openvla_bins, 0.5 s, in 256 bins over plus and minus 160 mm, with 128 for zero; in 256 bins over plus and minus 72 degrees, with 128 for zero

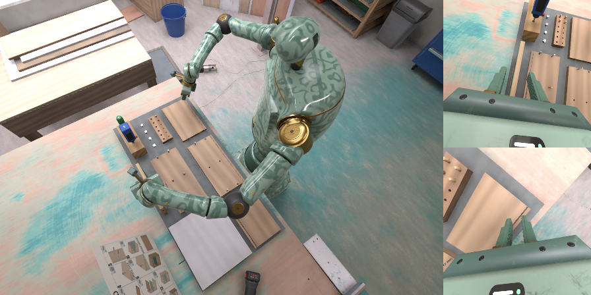R -209 -289 1351, -30 40 87, 10 -89 44, 20. L -320 136 995, -41 -9 91, 82 -47 32, 45. Base. Camera 1183, 4 -45 -89

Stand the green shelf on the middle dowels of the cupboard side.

128 128 128 128 128 128 47 137 146 134 121 136 124 103 128 128 128
